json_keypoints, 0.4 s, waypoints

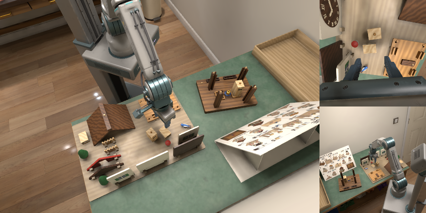R 420 -330 137, 0 0 -100, -88 48 0, 54. Base. Camera 583 -628 841, -24 43 -87, 92 39 -6
{"arm": {"points": [420.1, -330.5, 257.3, 452.9, -348.2, 137.4, 388.1, -312.5, 137.2]}, "base": [0.0, 0.0, 0.000]}

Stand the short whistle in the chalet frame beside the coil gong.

{"arm": {"points": [385.6, -372.8, 220.1, 419.6, -388.8, 100.2, 353.2, -356.2, 99.9]}}
